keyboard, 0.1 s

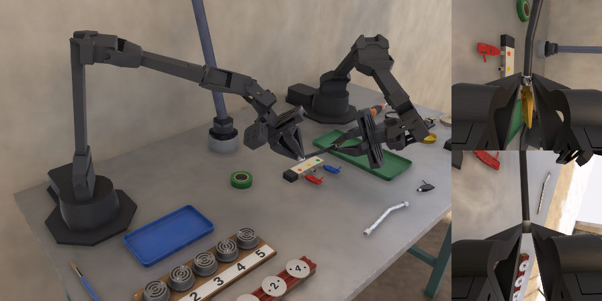R 168 478 776, 61 77 -20, 69 -64 -35, 11. L 290 516 891, -74 47 47, -31 -87 38, 14. Camera 634, 0 51 86, 100 1 0

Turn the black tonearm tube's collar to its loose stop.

R> a1 f2 i1 j1 x5 L> a1 f2 k1 x2
